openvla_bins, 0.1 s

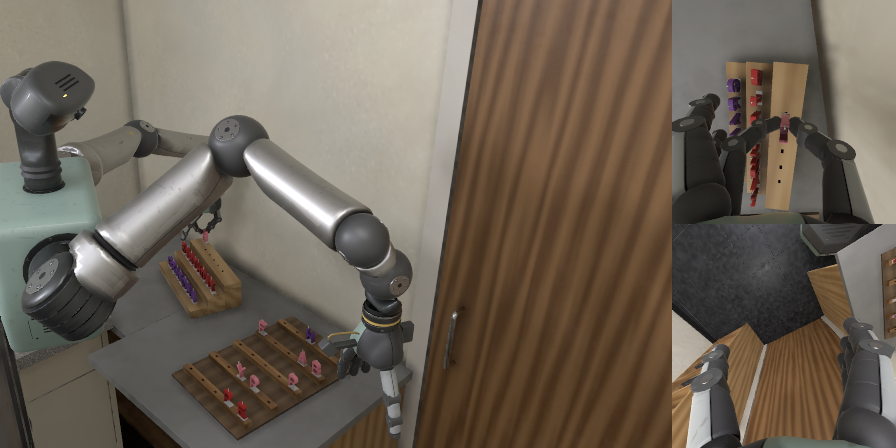R 60 279 1021, -5 89 45, -40 -44 81, 126, tips 0 -75 145, 23 74 147, 0 74 147, -23 74 147. L -436 18 2079, -21 80 56, 85 -13 51, 5, tips 0 13 144, 23 -78 145, 0 -9 146, -23 -78 145. Base. Camera 2006, 5 -89 -45

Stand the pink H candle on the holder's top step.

128 128 128 128 128 128 255 128 128 128 128 128 128 128 128 128 128 128 128 128 128 128 128 128 128 0 128 128 128 128 128 128 128 128 128 128 128 128 128 128 128
